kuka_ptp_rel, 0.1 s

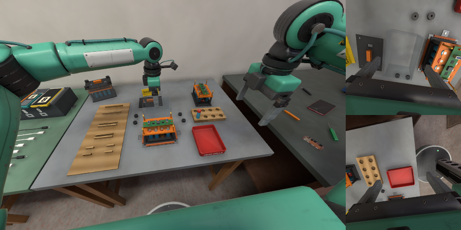R joints 123 68 -89 130 -59 106 -23, 372 -297 215, -1 0 -100, -100 0 1, 110. L joints 108 16 -99 87 108 -87 -21, 597 2 122, 0 0 -100, -100 0 0, 110. Torso joints 523. Base. Head -8 45. Camera 136 -13 457, 70 -10 -71, -14 -99 0

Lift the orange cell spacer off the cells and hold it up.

L: PTP_REL {A1 1.03, A2 0.78, A3 0.59, A4 2.96, A5 0.82, A6 -0.17, A7 2.22}
L: GRIP(110.0)
